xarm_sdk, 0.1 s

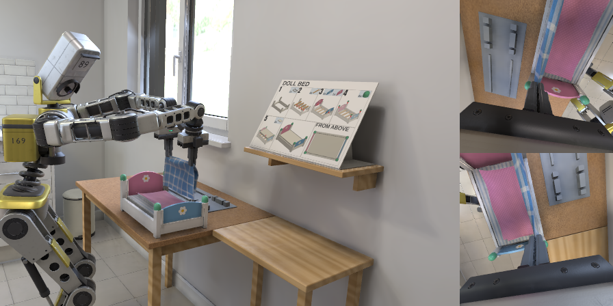R 547 -234 248, 4 18 -98, 95 29 9, 2. L 490 -48 247, 6 9 -99, -95 -29 -9, 2. Base. Camera 201 -1616 547, 33 93 -18, 94 -33 6
right.set_servo_cartesian([547.1, -234.4, 247.6, 174.8, -9.2, 107.9])
right.set_gripper_position(16)
left.set_servo_cartesian([489.7, -48.1, 247.3, -175.1, 4.1, -72.5])
left.set_gripper_position(16)
base.move(0.0, 0.0, 0.0)

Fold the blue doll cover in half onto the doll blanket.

right.set_servo_cartesian([551.6, -233.5, 245.5, 174.7, -9.1, 108.0])
right.set_gripper_position(0)
left.set_servo_cartesian([494.6, -46.2, 245.1, -175.0, 4.1, -72.4])
left.set_gripper_position(0)
